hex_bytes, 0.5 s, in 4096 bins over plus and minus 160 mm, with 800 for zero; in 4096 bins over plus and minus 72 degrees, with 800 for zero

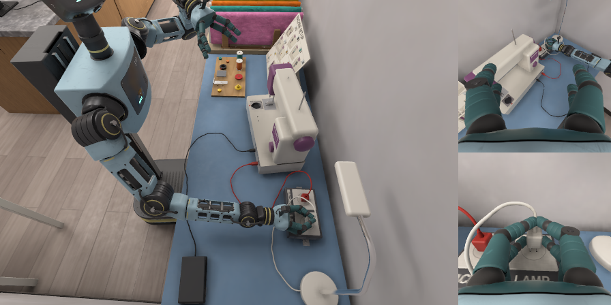R 267 775 212, 99 13 -5, -4 -5 -100, 0, tips 19 -2 129, 19 7 131, -19 17 131, -19 -18 130. L -34 419 707, 59 50 -63, -74 2 -67, 112, tips 19 66 131, 19 -66 131, -19 -66 131, -19 66 131. Base. Camera 867, -2 84 54, 100 2 0

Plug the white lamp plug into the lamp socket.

7997FC80C800800800FFF8008267D58007E57B38007D97B38008217B37FE7FF7FC800800800000800800800800800800800800800800800800800800800
